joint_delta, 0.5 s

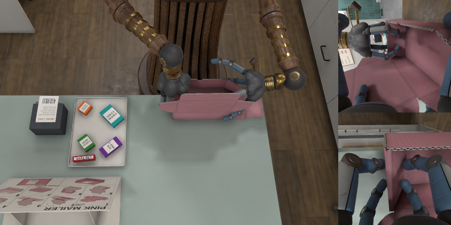R joints -89 -20 54 110 17 -88 -6, 473 -92 880, 10 10 -99, 70 70 15, 51, tips 0 -37 177, 35 1 176, 0 34 176, -35 -1 177. L joints -14 -6 25 92 69 -101 -53, 468 77 956, -4 -93 -38, -69 30 -66, 195, tips 0 122 171, 118 0 173, 0 -118 173, -124 -1 169. Torso joints 600. Base. Camera 1035 -170 2040, -40 4 -92, 2 100 4

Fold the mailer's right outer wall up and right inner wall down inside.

R492536495479418455499474t500509498i489499497m500489497r513500496 L500500500499502501501500t500499501i502500500m500498499r501501501 B500500500
